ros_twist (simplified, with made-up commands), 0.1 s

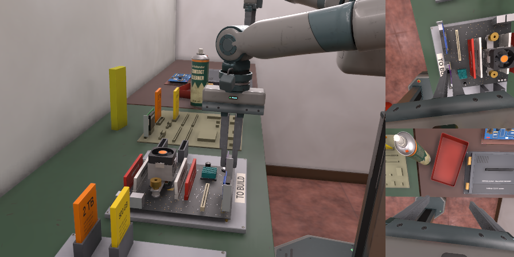R 475 -296 270, 0 0 -100, 0 -100 0, 128. L 384 586 74, 0 1 -100, 99 13 0, 12. Base. Camera 265 1342 411, 25 -91 -33, -96 -27 3

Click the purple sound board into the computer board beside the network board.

right_twist: {linear: {x: 0.000, y: 0.000, z: 0.000}, angular: {x: 0.00, y: 0.00, z: 0.00}}
right_gripper: {position: 0.128}
left_twist: {linear: {x: -0.002, y: -0.002, z: -0.011}, angular: {x: -0.05, y: 0.04, z: 0.00}}
left_gripper: {position: 0.000}
cmd_vel: {linear: {x: 0.000, y: 0.000}, angular: {z: 0.00}}
